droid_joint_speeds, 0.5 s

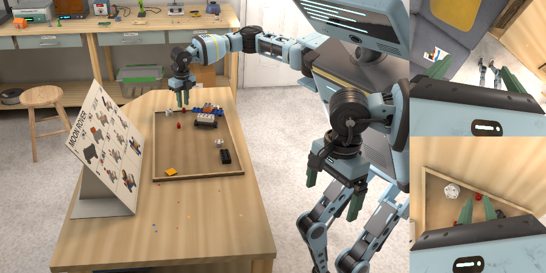R joints 109 87 -86 83 -90 84 -108, 421 -630 874, 1 0 -100, -97 -25 -1, 25. L joints -16 134 56 99 120 -88 43, 497 283 1080, 0 0 -100, 0 -100 0, 110. Torso joints 389. Camera 1013 703 1628, -39 -75 -54, -88 47 -2

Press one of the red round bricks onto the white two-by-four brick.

[-0.08, -0.01, -0.04, -0.01, 0.01, -0.12, 0.00, 0.78, 0.00, 0.00, 0.00, 0.00, 0.00, 0.00, 0.00, 0.00, 0.000]
